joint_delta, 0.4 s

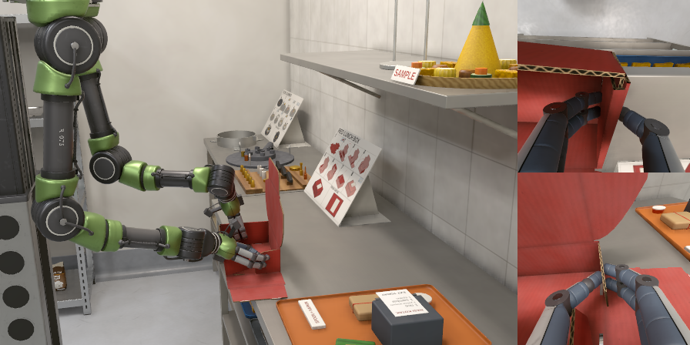R joints -17 -15 88 83 -20 18, 525 -90 907, 90 -7 -43, -8 -100 0, 0, tips 0 -8 145, 12 6 146, -12 7 146. L joints -24 3 87 -46 -92 -66, 508 136 894, 27 4 -96, 8 99 7, 3, tips 0 12 143, 12 -9 144, -12 -9 144. Torso joints 774. Base. Camera 195 -1541 1571, 21 94 -27, 97 -23 -3

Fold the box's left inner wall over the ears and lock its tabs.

R498501498507505493500t500518491i500484491m500482490 L512495492521528503497t500488495i500507498m500508498 T499 B500500500
